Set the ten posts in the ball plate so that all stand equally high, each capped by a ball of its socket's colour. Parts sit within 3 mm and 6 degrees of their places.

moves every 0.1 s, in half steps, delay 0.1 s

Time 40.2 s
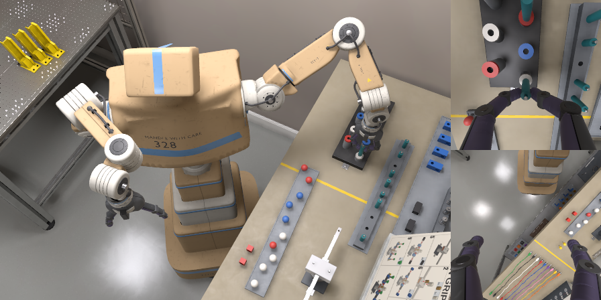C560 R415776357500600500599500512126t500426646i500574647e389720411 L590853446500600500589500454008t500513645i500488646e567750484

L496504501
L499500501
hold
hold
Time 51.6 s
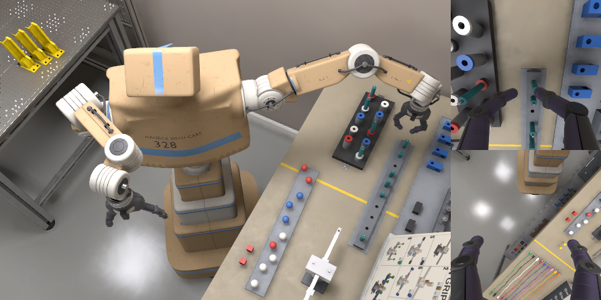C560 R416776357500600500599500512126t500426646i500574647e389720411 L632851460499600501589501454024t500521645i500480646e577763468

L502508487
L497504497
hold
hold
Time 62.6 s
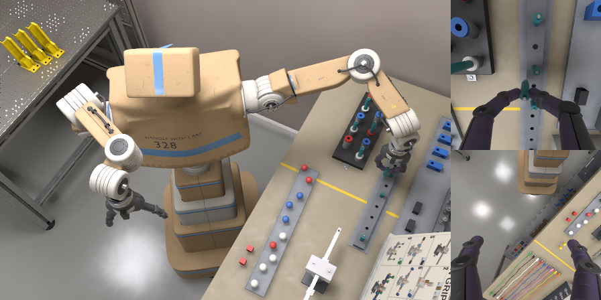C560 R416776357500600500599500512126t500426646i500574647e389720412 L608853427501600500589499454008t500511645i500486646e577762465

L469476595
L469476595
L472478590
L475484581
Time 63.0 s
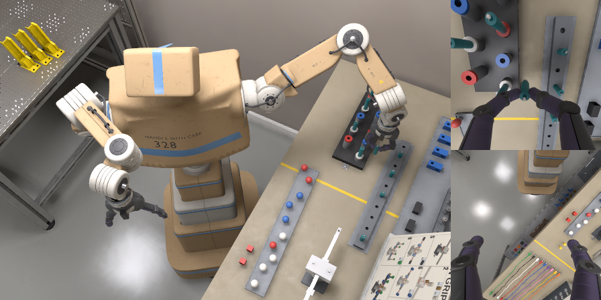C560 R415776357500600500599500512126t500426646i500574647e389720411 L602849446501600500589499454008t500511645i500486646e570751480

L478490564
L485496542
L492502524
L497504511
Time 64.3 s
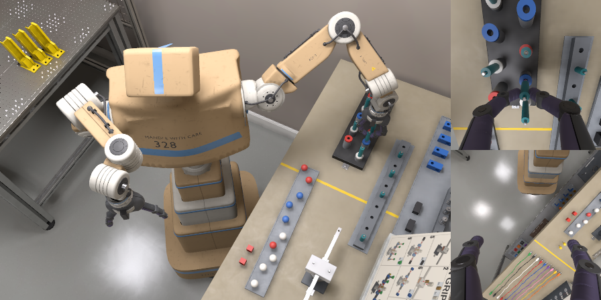C560 R416776357500600500599500512126t500426646i500574647e389720411 L598850459500600500589500454008t500511645i500486646e564748489

L497506503
L497506503
L497506500
L497506500
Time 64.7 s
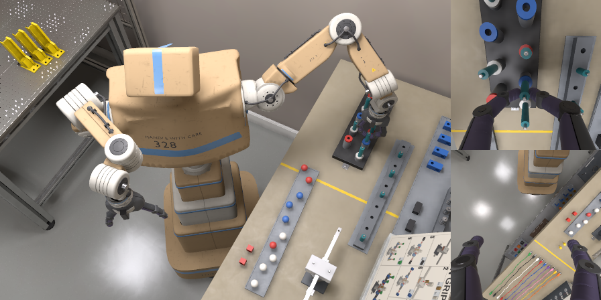C560 R415776357500600500599500512126t500426646i500574647e389720411 L598852459500600500589500454008t500511645i500486646e564749489

L499506501
hold
L497498503
hold
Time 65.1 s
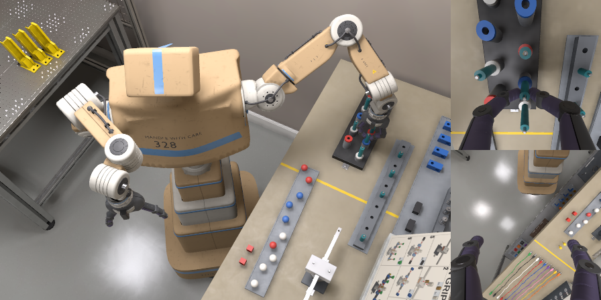C560 R416776357500600500599500512126t500426646i500574647e389720411 L598854458500600500589500454008t500511645i500486646e565750489

hold
L499498501t500485493i500524488
Lt500494498i500510497
Lt500501500i500499500
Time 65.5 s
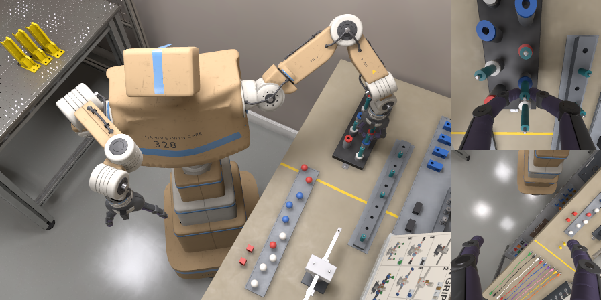C560 R415776357500600500599500512126t500426646i500574647e389720411 L598854458500600500589500454008t500511645i500486646e565750489

L497494503t500503500i500497500
L497482503t500504500i500495500
L497466500t500507500i500495500
L495450486497496500500
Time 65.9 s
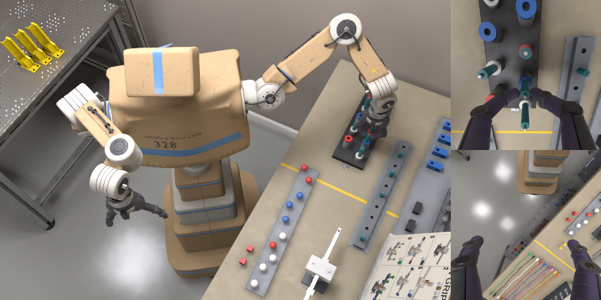C560 R416776357500600500599500512126t500426646i500574647e389720411 L598852459500600500589500454016t500515645i500482646e565749489

L491442470493494501500
L486456444491492503500
L481478419491492503500
L479500402491492503500
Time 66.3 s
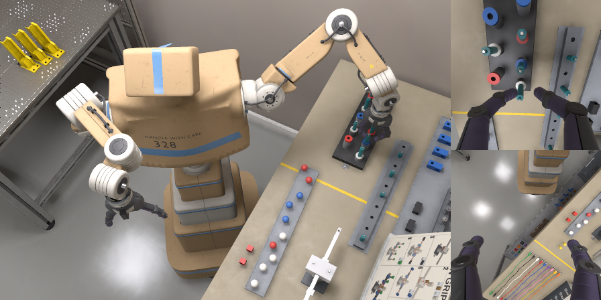C560 R415776357500600500599500512126t500426646i500574647e389720411 L596842449499600496591499458024t500520646i500479646e562745489

L479510396491492503500
L481512398491492503500
L479512399491492503500
L478512400491494503500e538554447
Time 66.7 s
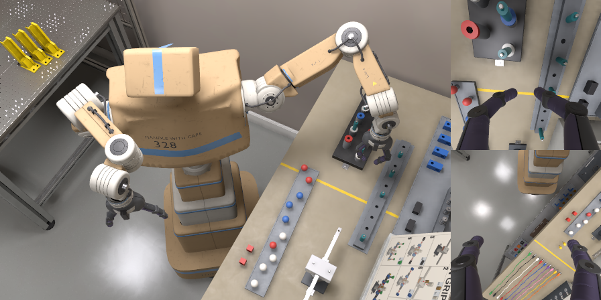C560 R416776357500600500599500512126t500426646i500574647e389720411 L592845427498600490593498464024t500520646i500479646e569750480

L478514400491494503500e536560442
L479514402491492503500
L480512409493492501500
L483508417493494501500e515542440
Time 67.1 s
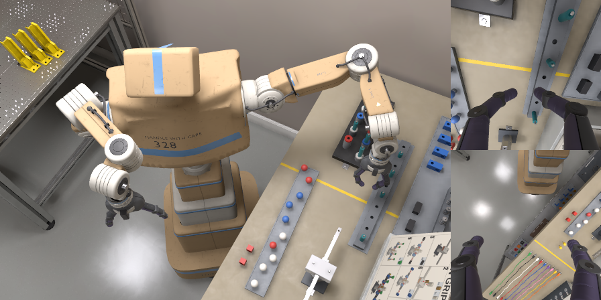C560 R416776357500600500599500512126t500426646i500574647e389720411 L588848405496599485595499469024t500520646i500479646e577762468

L485506429493494501500e500498442
L485506432493494501500e491468437
L481506422491494503500e485466429
L479508407491494503500
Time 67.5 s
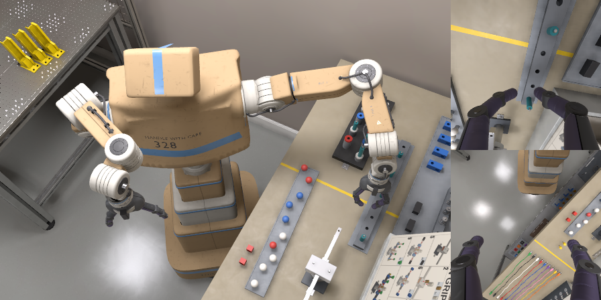C560 R415776357500600500599500512126t500426646i500574647e389720411 L586851389496598482596499474024t500520646i500479646e578764455

L480514412490496504500
L481516424490494504500
L486512450491496503500
L490508471
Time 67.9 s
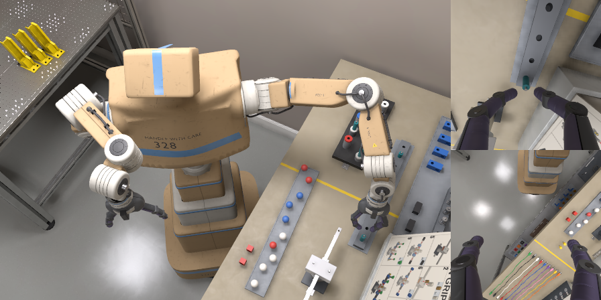C560 R416776357500600500599500512126t500426646i500574647e389720411 L582855372494597477598501478024t500520646i500479646e574761439

L495504489
L497502497
hold
hold
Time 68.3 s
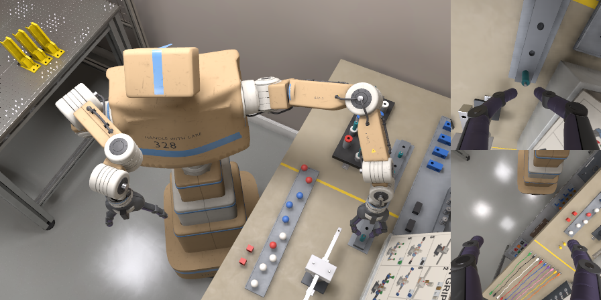C560 R415776357500600500599500512126t500426646i500574647e389720412 L582857369494597475598500478024t500520646i500479646e573762435

hold
L498512504
L498528504499500499500
L498532504
L497526503t500496500i500504500
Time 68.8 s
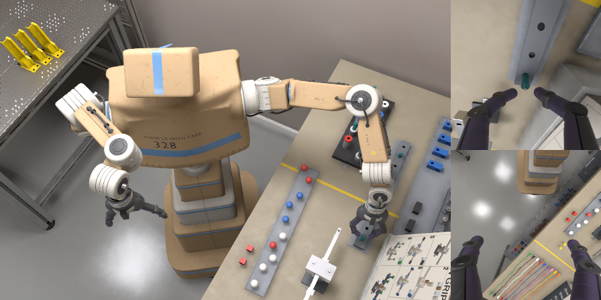C560 R415776357500600500599500512126t500426646i500574647e389720412 L582861369495597475598500478024t500520646i500479646e573765434

L497516503
L497506503i500504500
Lt500496500i500504500
Lt500496500i500504500
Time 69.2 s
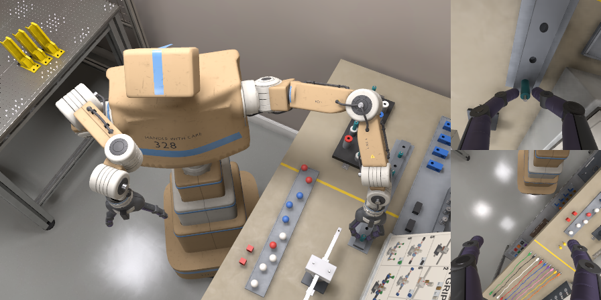C560 R416776357500600500599500512126t500426646i500574647e389720412 L582865369495597475598500478017t500517646i500483646e573766433

Li500504500
L499494501t500501500i500501500
L499480501t500494497i500511496
L498464507t500485493i500522489
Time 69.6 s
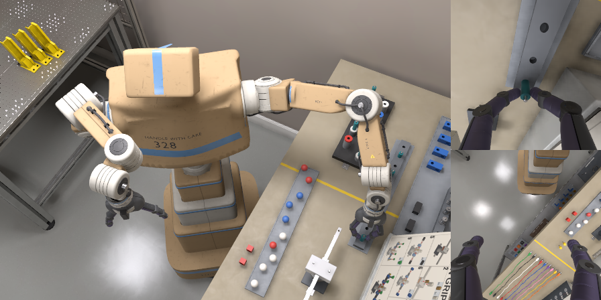C560 R415776357500600500599500512126t500426646i500574647e389720412 L582865369495597475598500478013t500514646i500485647e573766433

L502450528500504500500t500479490i500529484
L505442553500510500500
L510448581501514499500
L512460598501514499500i500528485e522524597
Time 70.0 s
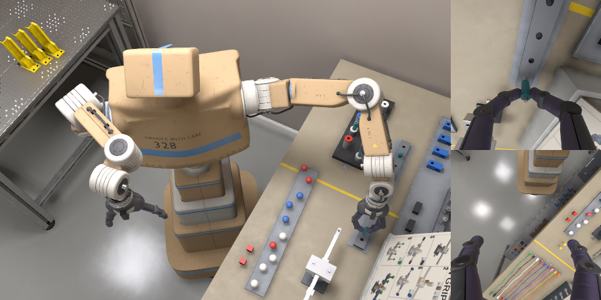C560 R415776357500600500599500512126t500426646i500574647e389720412 L583856374494596474597499475008t500512645i500487645e575762442

L509474588503510500500e520546586
L503480574503510500500e509534563
L502482564503508500500e499498545
L505480569504508499500
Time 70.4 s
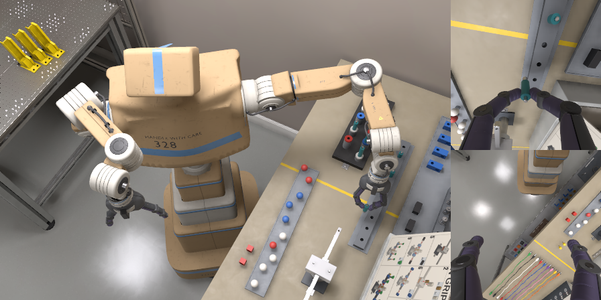C560 R416776357500600500599500512126t500426646i500574647e389720411 L585850391492596475594499467008t500512645i500487645e579769460

L507476589504512499500
L509472606503514500500
L512468615500514500500
L512468615500512500500
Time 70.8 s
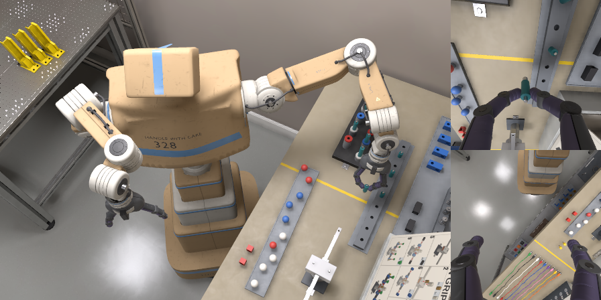C560 R415776357500600500599500512126t500426646i500574647e389720411 L587846409491597477591499459008t500512645i500487645e574758474

L512470612501514501500
L512470612501514501500
L512470609501514501500
L512468609501514501500
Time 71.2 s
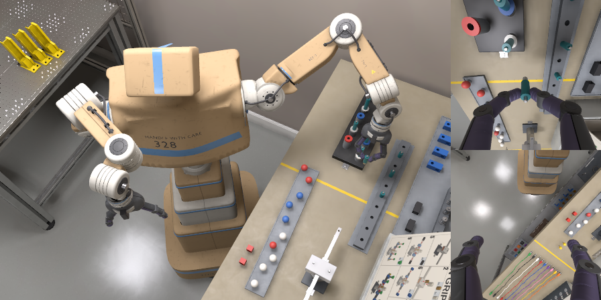C560 R415776357500600500599500512126t500426646i500574647e389720411 L590840433488597478587499451008t500512645i500487645e564748489

L514468608503514500500
L512470607501514499500
L513470611500514500500
L511472608501514501500
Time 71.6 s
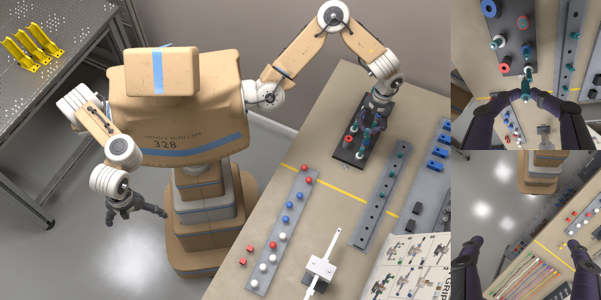C560 R415776357500600500599500512126t500426646i500574647e389720411 L593834456486597479581499442008t500512645i500487645e555741496

L511478605501514501500
L511496597500514500500
L509532580500514500500
L505564555501514499500
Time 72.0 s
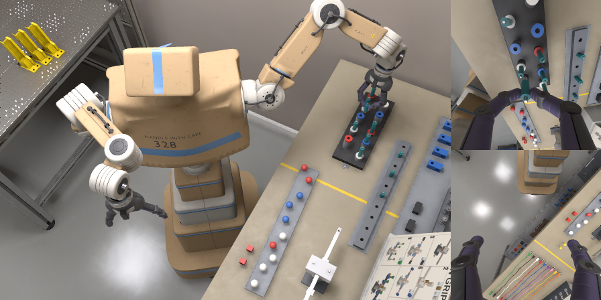C560 R415776357500600500599500512126t500426646i500574647e389720411 L596830478483597480575499434008t500512645i500487645e552738496

L503574530501514499500
L500566514501512499500
L497546506
L497526503
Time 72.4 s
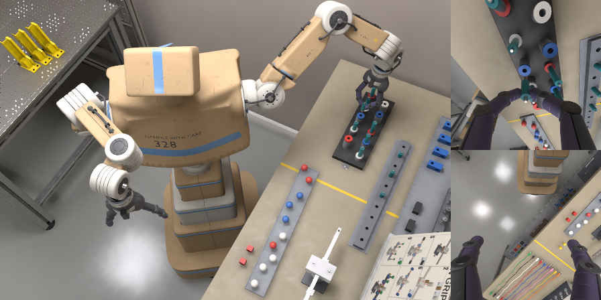C560 R416776357500600500599500512126t500426646i500574647e389720411 L597845486481596482568500427008t500512645i500487645e557746498

L497510503500500500500
L497502503
L499500501
hold
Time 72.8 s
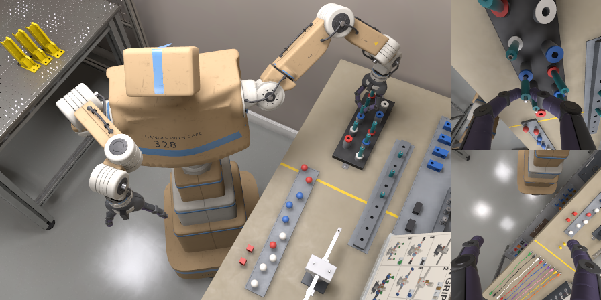C560 R415776357500600500599500512126t500426646i500574647e389720411 L596849486481596482568500426008t500512645i500487645e559748498

hold
hold
L497498500
L499502499
L499506499
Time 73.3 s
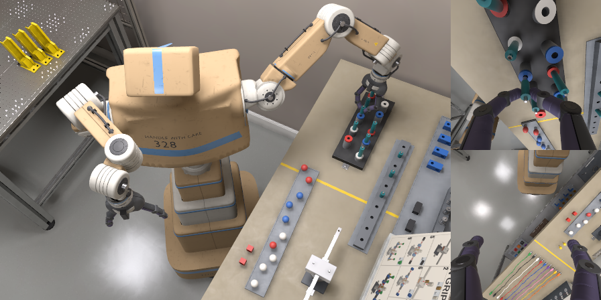C560 R415776357500600500599500512126t500426646i500574647e389720411 L597849486481597482568500426008t500512645i500487645e559748498

L497506500
L497506500
L499506501
L499506501
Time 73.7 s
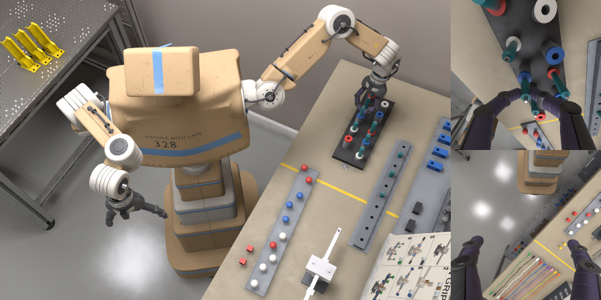C560 R415776357500600500599500512126t500426646i500574647e389720411 L597851485481597482568500426008t500512645i500487645e560750498

L499506501
L497506503
L497506503
L499504501
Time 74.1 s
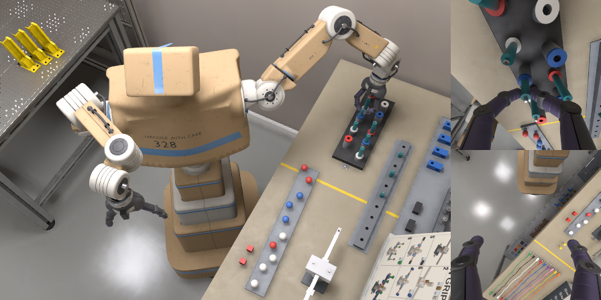C560 R415776357500600500599500512126t500426646i500574647e389720411 L597853486481597482568500426008t500512645i500487645e560751498

hold
hold
L497498500t500483492i500526487
Lt500492497i500512495
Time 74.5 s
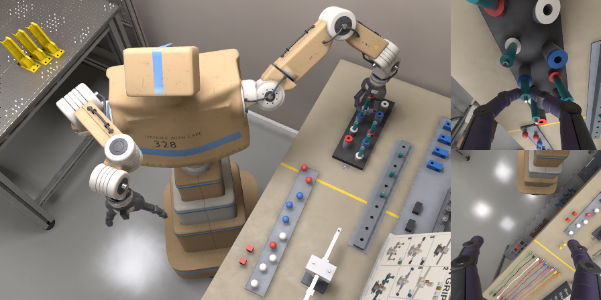C560 R415776357500600500599500512126t500426646i500574647e389720411 L597854486481597482568500426008t500512645i500487645e561751498

Lt500501500i500499500
L499494501t500503500i500498500
L499482501t500505500i500496500
L497466500501498499500
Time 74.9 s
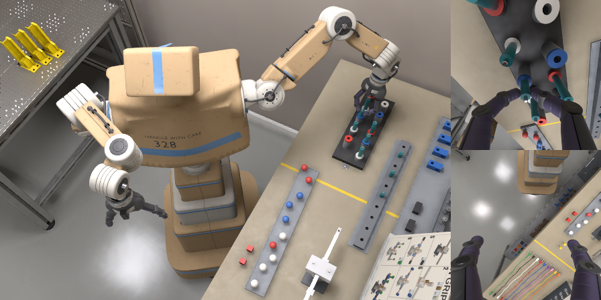C560 R416776357500600500599500512126t500426646i500574647e389720411 L597853485481597482568500426013t500515645i500485646e561751498

L497444494504494499500
L502432482507488496500t500502500i500498500
L511442459509484495500t500503501i500498501
L518466437509484495500
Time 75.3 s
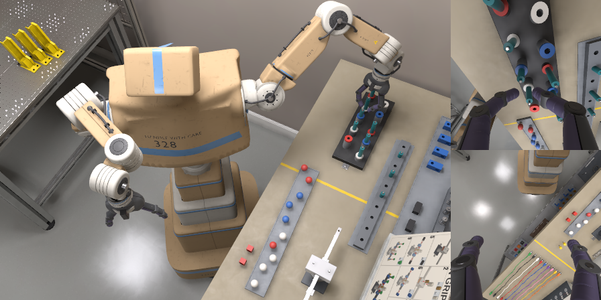C560 R415776357500600500599500512126t500426646i500574647e389720411 L598842482484598485572501431020t500518645i500482646e557744497

L525496419507484496500i500498501
L528516408507482496500t500501500i500499500
L530524403509482495500
L527526406507484493500
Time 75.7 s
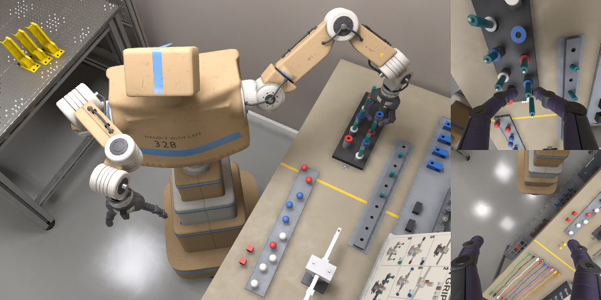C560 R416776357500600500599500512126t500426646i500574647e389720411 L604842465489599490580503440024t500521646i500480647e561744490

L527526403507484493500
L530524406507484493500
L530526406506484492500
L527526409506484492500
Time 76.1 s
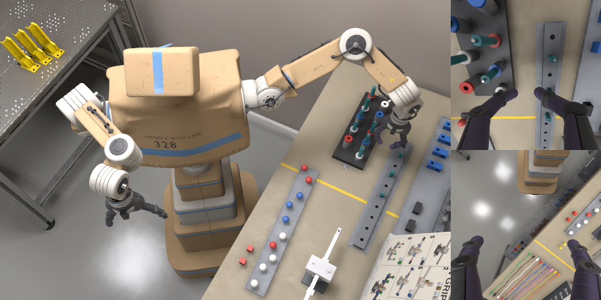C560 R415776357500600500599500512126t500426646i500574647e389720411 L611848444494600496587503450024t500521646i500480647e571751477

L522526421506482492500
L516526441506484492500
L510520464503490494500
L503512483
